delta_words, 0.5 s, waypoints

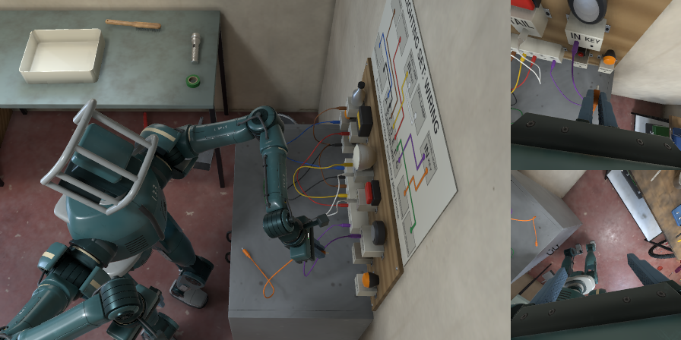R -254 1081 265, 0 100 0, -47 0 -88, 110. L 162 1242 504, 56 83 -1, -3 0 -100, 10. Base. Camera 2421, -1 85 52, 100 1 0

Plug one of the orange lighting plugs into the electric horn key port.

R right 0 L right 68 down 30 away 22 tipright 1 close 10
